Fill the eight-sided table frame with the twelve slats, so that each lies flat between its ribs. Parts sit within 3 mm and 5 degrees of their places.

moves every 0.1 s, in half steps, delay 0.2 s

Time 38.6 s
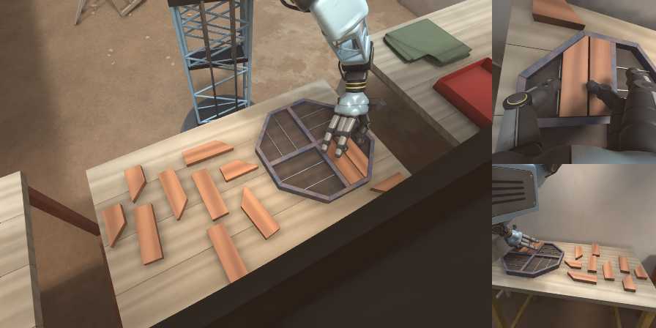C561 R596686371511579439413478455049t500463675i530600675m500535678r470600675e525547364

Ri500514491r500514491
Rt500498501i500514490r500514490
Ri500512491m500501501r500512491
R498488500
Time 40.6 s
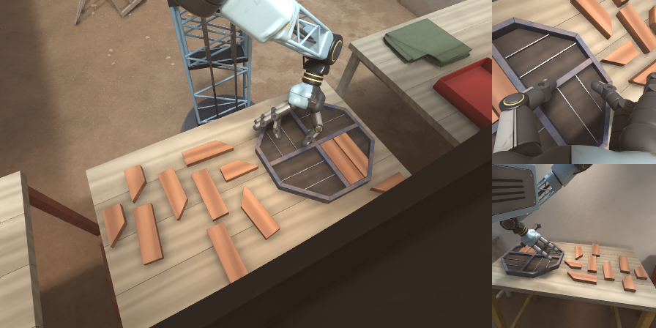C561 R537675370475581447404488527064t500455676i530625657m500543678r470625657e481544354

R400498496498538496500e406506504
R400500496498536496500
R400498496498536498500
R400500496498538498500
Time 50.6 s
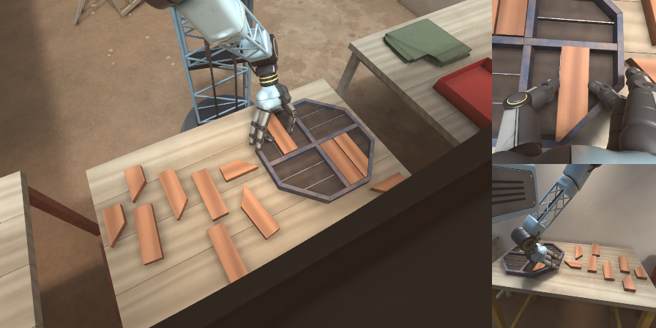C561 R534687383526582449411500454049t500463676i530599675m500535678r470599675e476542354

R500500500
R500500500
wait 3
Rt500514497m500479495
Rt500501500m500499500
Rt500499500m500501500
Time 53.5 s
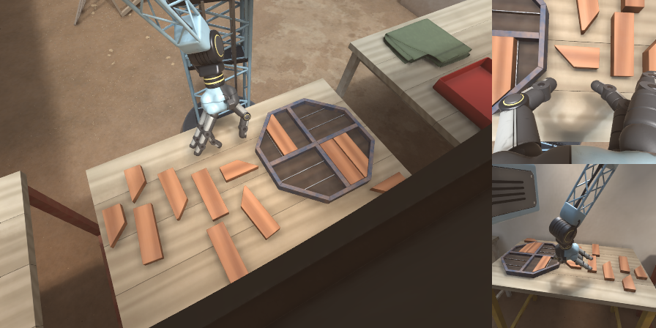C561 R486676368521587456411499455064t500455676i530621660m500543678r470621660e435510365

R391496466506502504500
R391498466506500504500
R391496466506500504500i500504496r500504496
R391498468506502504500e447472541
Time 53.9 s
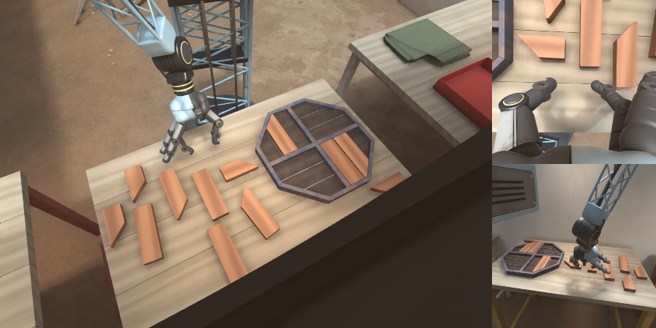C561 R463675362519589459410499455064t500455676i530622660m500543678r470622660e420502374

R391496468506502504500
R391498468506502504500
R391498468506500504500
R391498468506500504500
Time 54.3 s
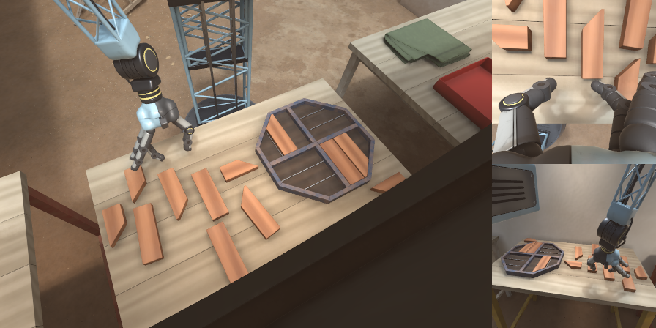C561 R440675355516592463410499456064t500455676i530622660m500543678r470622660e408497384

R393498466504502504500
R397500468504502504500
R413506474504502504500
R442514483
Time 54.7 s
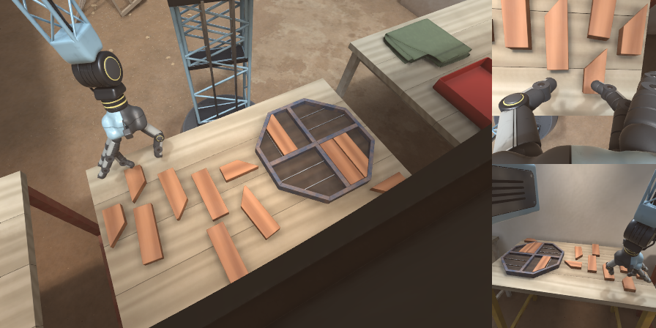C561 R418675349514593467410498457064t500455676i530622660m500543678r470622660e395497394

R470516491502500502500
R490512496
R496504496
hold
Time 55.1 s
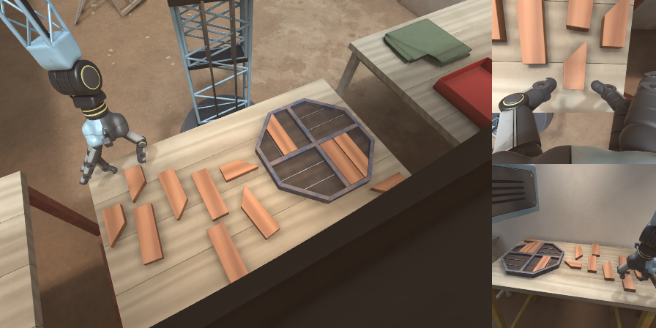C561 R409678346513594468410498457064t500455676i530622660m500543678r470622660e390501398

R498500500
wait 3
R502520502
R502538502
R500548502
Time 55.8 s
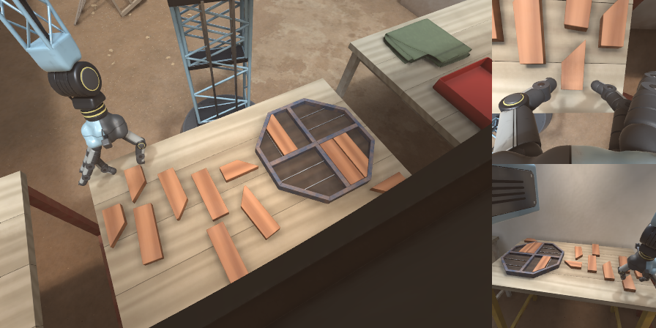C561 R409678346513594468410497457064t500455676i530622660m500543678r470622660e390502397

R498544500
R500538502500498500500
R502530500
R502518500
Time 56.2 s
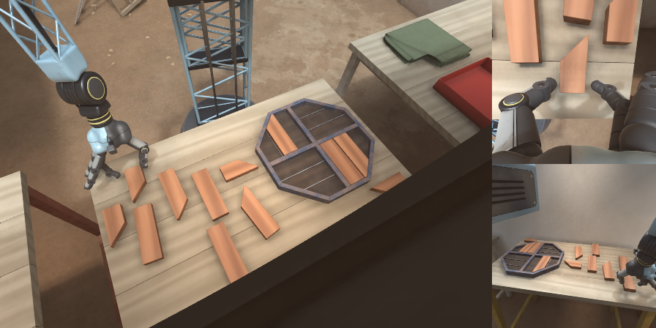C561 R409688346513594468410498457064t500455676i530622660m500543678r470622660e389511395

hold
hold
Rt500502500i500503497m500498500r500503497
Rt500505500m500495500
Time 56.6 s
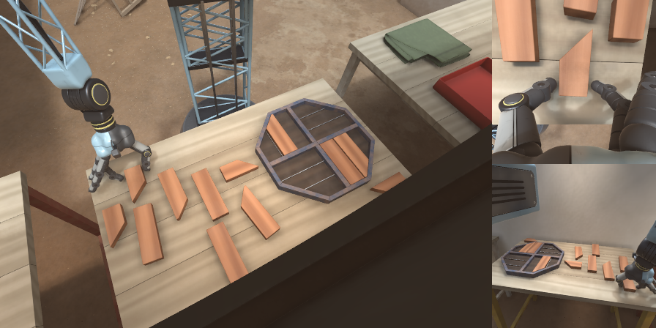C561 R409691346513594468410498456064t500455676i530622660m500543678r470622660e389513394

R500500500t500509500m500491500
Rt500511500m500489500
Rt500503499i500503497m500496499r500503497
Rt500510498i500501499m500484496r500501499
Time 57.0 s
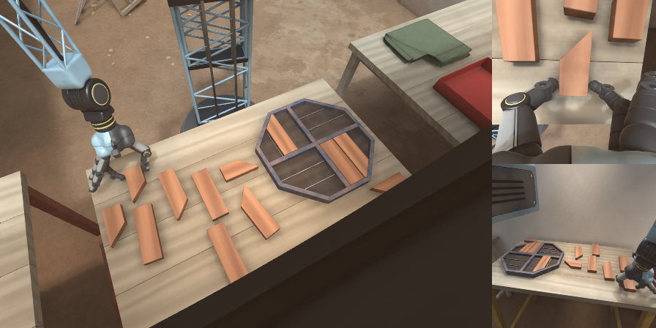C561 R409691346513594468410498456053t500461676i530621660m500537678r470621660e389513394

Rt500519494i500497502m500469489r500498502
Rt500526492i500494505m500461485r500494505
R500496500i500493505m500463486r500493506
R500484500t500527492i500495504m500461486r500492506
R500470500i500496503r500493505
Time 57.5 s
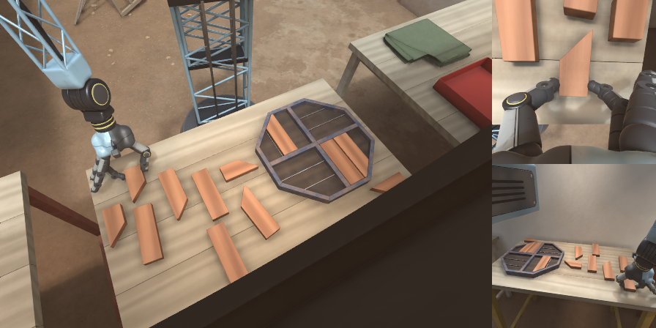C561 R409691346513594468410498456049t500462675i530614666m500535677r470617664e389513394

R500454500i500494504r500495503
R500446502t500526492i500497502r500496503
R500448500r500496502
R502460500i500499501r500496503
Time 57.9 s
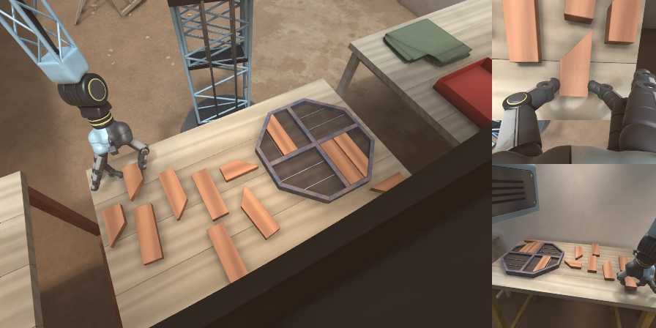C561 R409684346513594468410497456049t500463675i530608670m500535677r470609670e390505396

R500478498i500498501r500499500
R500492500
hold
Ri500498501
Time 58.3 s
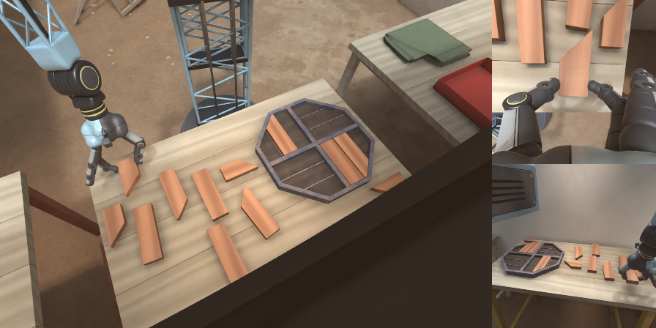C561 R409677346513594468410497456049t500463675i530606671m500535677r470603673e390500398

R504498502i500497502
R520490504
R542484509
R572488514500500502500e573474444
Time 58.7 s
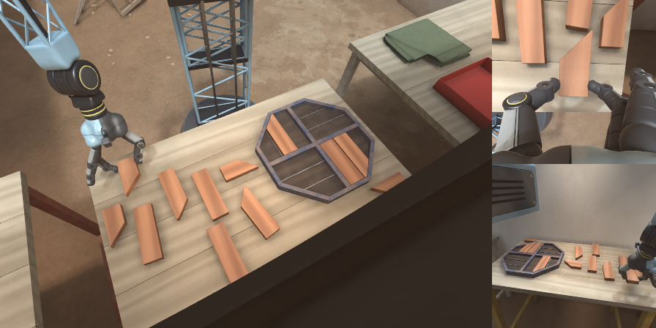C561 R410677346513594469410498456049t500463675i530604673m500535677r470602674e391499398

R598496520i500501499
R612498520
R615500521502500502500
R613500524i500498501
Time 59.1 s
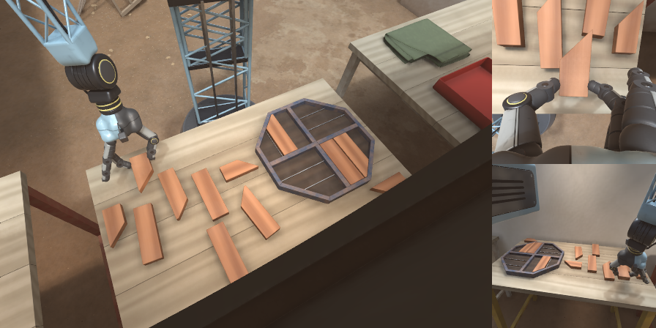C561 R426675349512594468410497456049t500463675i530603673m500535677r470602674e407495385

R615500523502498502500
R615498523e613498445
R615498521502500502500i500497501
R615500521502500502500
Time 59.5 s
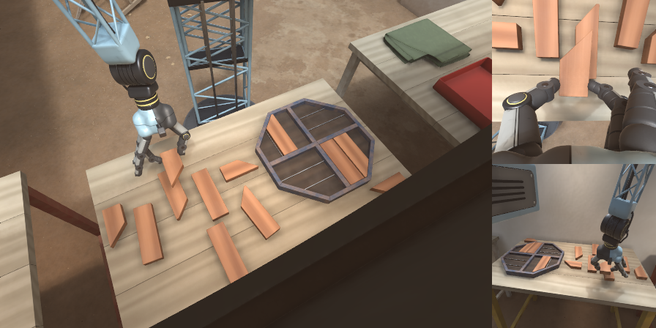C561 R449675354512595470411497455049t500463675i530602674m500535677r470602674e430494373

R615500521
R613500523502498500500i500497501
R613500524i500496502
R615500523
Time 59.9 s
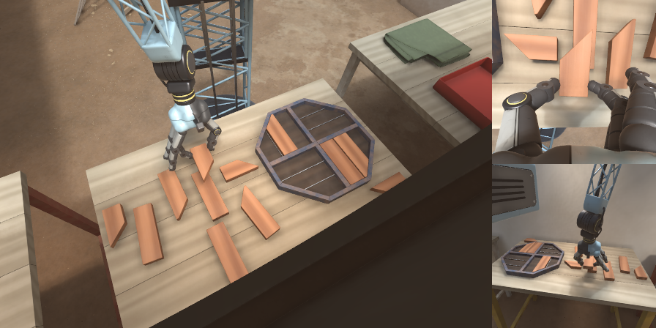C561 R473675359511595470411496455049t500463675i530599674m500535677r470602674e453495365

R615500523502500502500e626502489
R615498523e632500497
R615498523
R613500523502498500500
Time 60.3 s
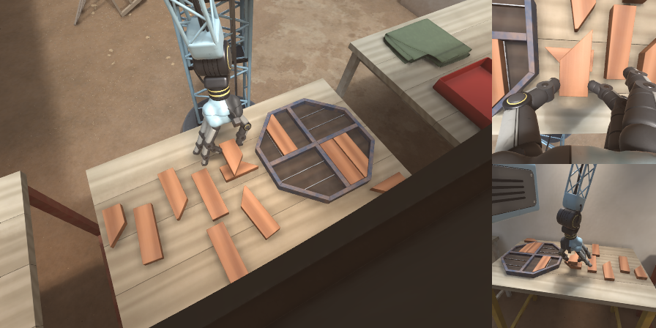C561 R496675364510595472411496455049t500463675i530595676m500535677r470602674e478495363

R613500522
R615500521502498502500
R615498523
R615498523
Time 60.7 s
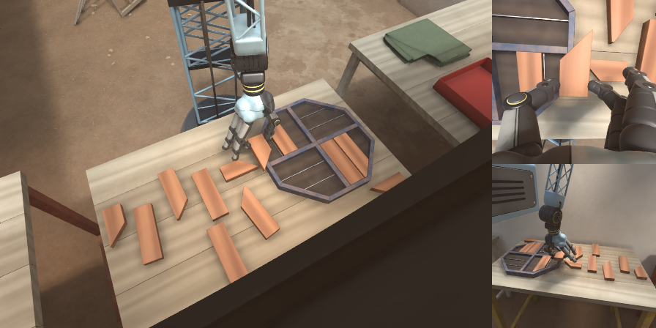C561 R519675369510596473411496454049t500463675i530595676m500535677r470602674e502495365

R613498523
R612500522502500500500e615494549
R615500521e615492557
R617498521500498502500e609492564
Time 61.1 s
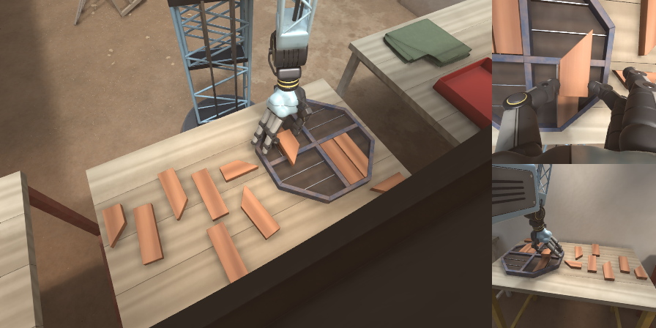C561 R543675373509596474411496454049t500463675i530595676m500535677r470602674e525495374

R613498523500498502500e604494568
R613496524
R615498523502500500500
R615498523e592500580
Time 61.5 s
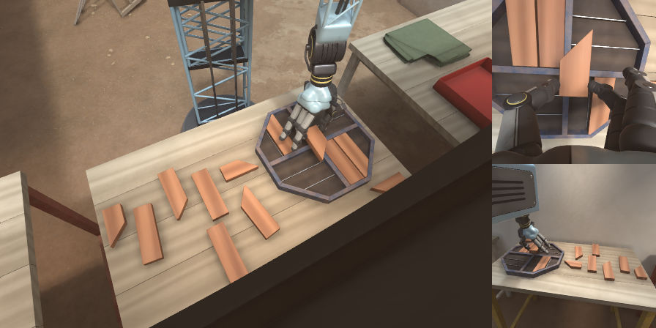C561 R566675378508596475412495453049t500463675i530595676m500535677r470602674e547494387

R613498523e576504570
R611500522500498502500e555512551
R600504520e549514547
R574510514e541518537
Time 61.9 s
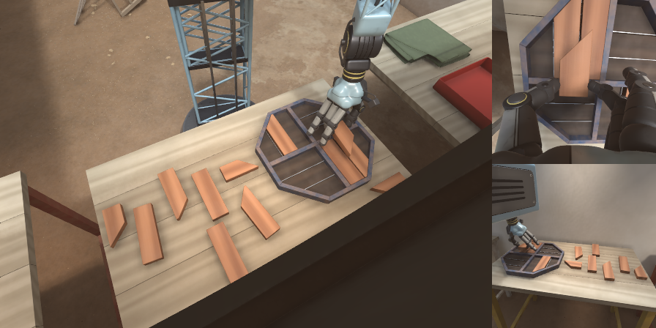C561 R590675383508597476412495453049t500463675i530595676m500535677r470602674e563494402

R546516511e528522521
R520514504e512518506
R508506498e504508500
R502502500e500502498
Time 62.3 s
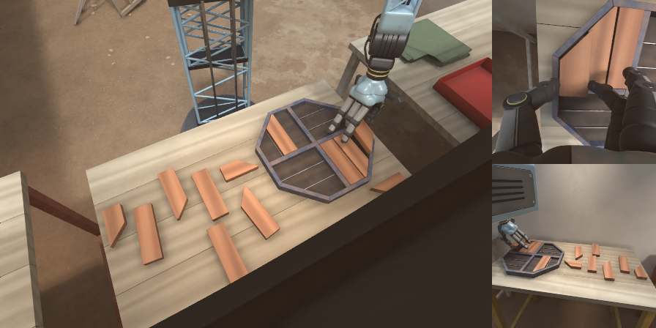C561 R604678386507597476412494453049t500463675i530595676m500535677r470602674e570498408

Re500502498
hold
R500500500
hold
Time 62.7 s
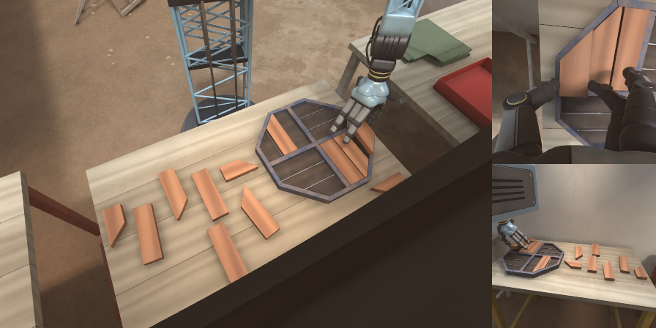C561 R604678386507597476412495453049t500463675i530595676m500535677r470602674e570499408

hold
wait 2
R498502498502502500500
R498504498
R498506498
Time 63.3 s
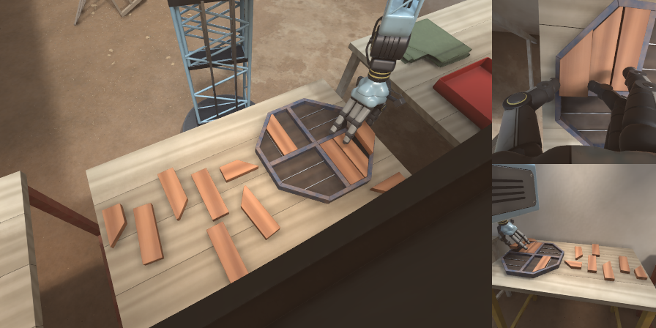C561 R605678386507597476412495453049t500463675i530595676m500535677r470602674e570499408

R500508500
R500510500
R500512498
R502512498
